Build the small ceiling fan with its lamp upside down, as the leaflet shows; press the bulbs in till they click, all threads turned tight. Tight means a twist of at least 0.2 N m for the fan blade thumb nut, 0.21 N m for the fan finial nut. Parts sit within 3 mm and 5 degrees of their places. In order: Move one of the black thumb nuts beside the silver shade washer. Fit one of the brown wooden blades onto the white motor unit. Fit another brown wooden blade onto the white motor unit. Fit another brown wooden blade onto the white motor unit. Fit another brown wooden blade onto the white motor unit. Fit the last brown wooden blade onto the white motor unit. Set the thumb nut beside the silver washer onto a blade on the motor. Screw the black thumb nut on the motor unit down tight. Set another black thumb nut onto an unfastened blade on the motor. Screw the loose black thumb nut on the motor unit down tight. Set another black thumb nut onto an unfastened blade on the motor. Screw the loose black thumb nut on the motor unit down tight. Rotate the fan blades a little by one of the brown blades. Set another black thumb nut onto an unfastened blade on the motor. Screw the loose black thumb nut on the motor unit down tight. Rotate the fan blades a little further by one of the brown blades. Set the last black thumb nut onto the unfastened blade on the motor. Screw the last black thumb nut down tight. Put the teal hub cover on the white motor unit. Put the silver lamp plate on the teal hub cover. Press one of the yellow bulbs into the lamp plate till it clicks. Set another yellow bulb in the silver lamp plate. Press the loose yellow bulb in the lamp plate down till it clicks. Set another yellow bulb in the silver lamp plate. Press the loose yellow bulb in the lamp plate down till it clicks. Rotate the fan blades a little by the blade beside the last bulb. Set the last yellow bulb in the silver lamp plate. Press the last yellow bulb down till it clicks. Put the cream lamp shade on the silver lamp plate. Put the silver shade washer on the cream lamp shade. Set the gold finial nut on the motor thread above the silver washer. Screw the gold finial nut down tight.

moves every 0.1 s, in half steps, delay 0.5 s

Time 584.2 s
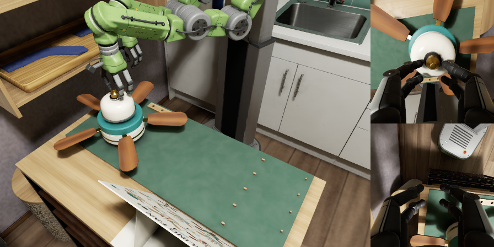C544 R435662521500600500589500454031t518476646i518523646m482523646r482477646e488627570 L439643444500600500429500571036t518526647i518473646m482473646r482527647e506599477

Lt500463476i500549463m500540469r500460468
Lt500468481i500544470m500528481r500473481
Lt500465478i500547466m500531478r500470478
hold
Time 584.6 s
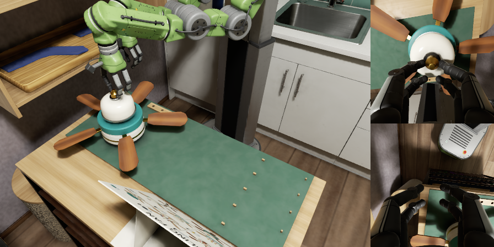C544 R434663521500600500589500454031t518476646i518523646m482523646r482477646e488627570 L438642444500600500429500571024t518519648i518479648m482483646r482516647e506598477

Lt501467479
L499494497500502500500
L500494496499514502500
L502494492499526502500
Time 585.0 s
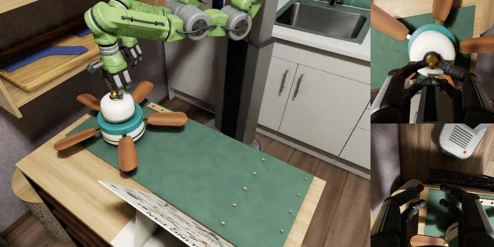C544 R435662521500600500589500454031t518476646i518523646m482523646r482477646e488627570 L439643444500600500429500571019t518517645i518482645m482495639r482504639e506599477

L502494492499534502500
L502494492499536502500
L501494491499536502500
L501494491499536502500
L500496493499536502500t499468481
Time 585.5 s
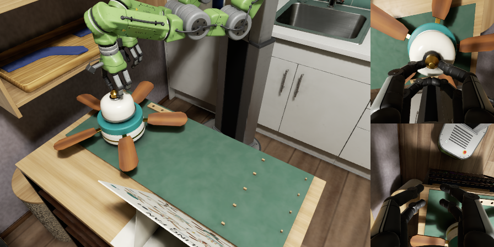C544 R435662521500600500589500454031t518476646i518523646m482523646r482477646e488627570 L439643444501600501432500574018t519516645i518482645m482495640r482504639e506598477

L499496495499534502500
L498496499502522501500
L495494504502510501500t499472483
L497496505t500479487i500534475m500535475r500466475
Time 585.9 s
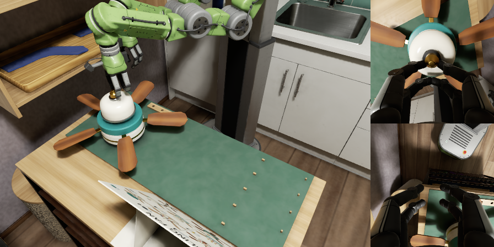C544 R435662521500600500589500454031t518476646i518523646m482523646r482477646e488627570 L440643443501600500452500588016t519515644i518483645m482495640r482504639e506597477

hold
L495496504499502502500t500510507i500492507m500493507r500508507
Lt500501502i500508498m500507499r500493499
Lt500514505i500488505m500488505r500513505
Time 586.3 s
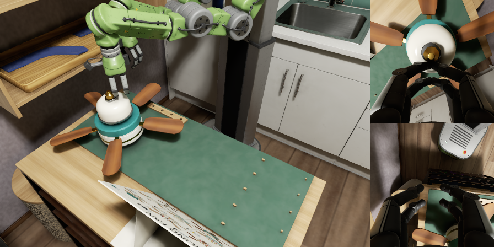C544 R435662521500600500589500454031t518476646i518523646m482523646r482477646e488627570 L440643441501600501471500596000t519502639i518496640m482495640r482504639e507595476

Lt500516503i500481503m500483503r500517503
Lt500518503i500473504m500480503r500520503
Lt500511501i500475502m500487501
Li500479501
